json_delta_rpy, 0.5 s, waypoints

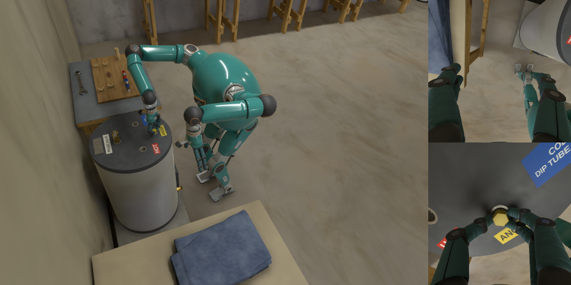R 440 -15 816, 0 0 -100, -74 -67 0, 20, tips 0 -18 144, 12 21 146, -12 16 145. L 423 428 1029, 0 0 -100, 0 -100 0, 126, tips 0 75 145, 12 -74 147, -12 -74 147. Base. Camera 813 1166 2001, -38 -57 -73, -85 52 3

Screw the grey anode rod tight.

{"right": {"position": {"x": 1.1, "y": -1.7, "z": -0.8}, "rotation": {"roll": 0.7, "pitch": 0.2, "yaw": -60.0}, "grip": 0.01, "thumb": {"thumb_x": 0.0, "thumb_y": 9.0, "thumb_z": -3.0}, "index": {"index_x": 0.0, "index_y": -9.3, "index_z": -2.2}, "middle": {"middle_x": 0.0, "middle_y": -6.3, "middle_z": -1.9}}, "left": {"position": {"x": 0.3, "y": -0.3, "z": 0.0}}, "base": {"forward": -0.2, "left": 0.0, "turn_left": 0.0}}
